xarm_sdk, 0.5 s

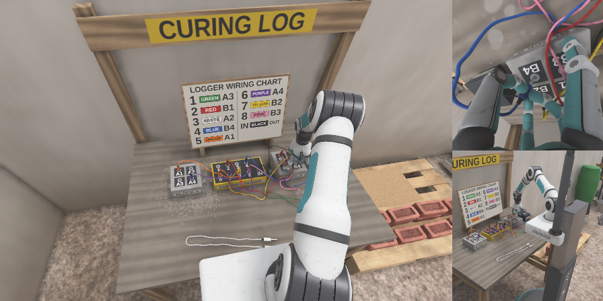R 613 -314 115, 4 -19 -98, 98 20 0, 8, tips 0 -13 132, 89 -29 145, 6 8 130, -7 12 133, -89 -29 145. Base. Camera 20 172 976, 63 -12 -76, -18 -98 0
arm.set_servo_cartesian([613.2, -313.8, 115.4, -179.9, 10.9, 101.8])
arm.set_gripper_position(44)
arm.move_thumb(0.0, -12.8, 132.5)
arm.move_index(88.8, -29.0, 145.4)
arm.move_middle(5.7, 7.8, 130.2)
arm.move_ring(-7.0, 11.8, 132.7)
arm.move_little(-88.9, -29.2, 145.4)
base.move(0.0, 0.0, 0.0)

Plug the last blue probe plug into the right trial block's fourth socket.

arm.set_servo_cartesian([616.6, -311.8, 107.6, -180.0, 9.7, 101.8])
arm.set_gripper_position(0)
arm.move_thumb(0.0, -6.3, 127.8)
arm.move_index(88.5, -28.9, 145.6)
arm.move_middle(3.4, 6.1, 128.6)
arm.move_ring(-4.2, 4.8, 127.7)
arm.move_little(-88.7, -29.3, 145.5)
base.move(0.1, 0.0, 0.0)
